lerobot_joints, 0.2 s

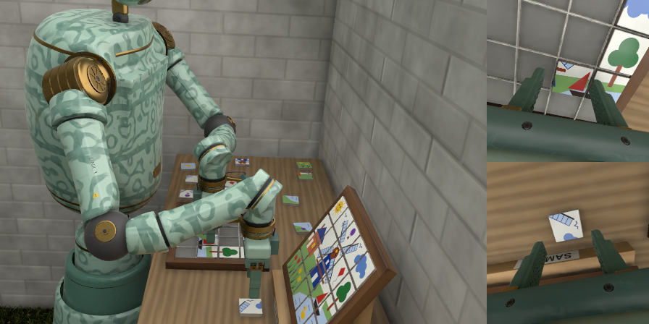R joints 33 37 -24 101 97 -138 -113, 460 -312 850, 0 0 -100, -21 98 0, 60. L joints 51 -5 -78 92 89 -130 145, 322 -98 827, 0 0 -100, 22 -98 0, 60. Torso joints 330. Base. Camera 547 -1178 1504, -13 91 -40, 99 16 5
{"right_j1.pos": 32.7, "right_j2.pos": 36.7, "right_j3.pos": -23.7, "right_j4.pos": 100.8, "right_j5.pos": 97.1, "right_j6.pos": -138.4, "right_j7.pos": -112.7, "right_grip.pos": 55, "left_j1.pos": 50.5, "left_j2.pos": -5.1, "left_j3.pos": -77.9, "left_j4.pos": 91.9, "left_j5.pos": 89.2, "left_j6.pos": -130.0, "left_j7.pos": 145.4, "left_grip.pos": 55, "t1.pos": 330.3, "forward.pos": 0.0, "left.pos": 0.0, "turn_left.pos": 0.0}

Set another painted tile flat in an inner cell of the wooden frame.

{"right_j1.pos": 32.8, "right_j2.pos": 36.7, "right_j3.pos": -23.8, "right_j4.pos": 100.8, "right_j5.pos": 97.1, "right_j6.pos": -138.5, "right_j7.pos": -112.6, "right_grip.pos": 55, "left_j1.pos": 51.3, "left_j2.pos": -0.1, "left_j3.pos": -76.0, "left_j4.pos": 96.6, "left_j5.pos": 92.4, "left_j6.pos": -132.1, "left_j7.pos": 150.9, "left_grip.pos": 55, "t1.pos": 330.4, "forward.pos": 0.1, "left.pos": 0.1, "turn_left.pos": 0.0}
